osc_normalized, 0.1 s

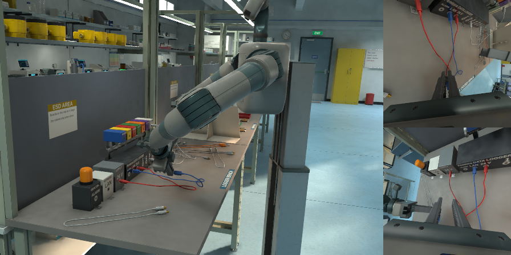R 445 10 995, 47 45 -76, -23 -77 -60, 32. L 428 121 910, -20 -68 -71, -20 -67 71, 7. Base. Camera 392 1532 1405, -3 -98 -21, -100 3 4

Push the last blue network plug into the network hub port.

[-0.139, 0.083, -0.018, 0.017, -0.092, -0.053, 0.50, 0.000, 0.000, 0.000, 0.000, 0.000, 0.000, 1.00, 0.000, 0.000, 0.000]
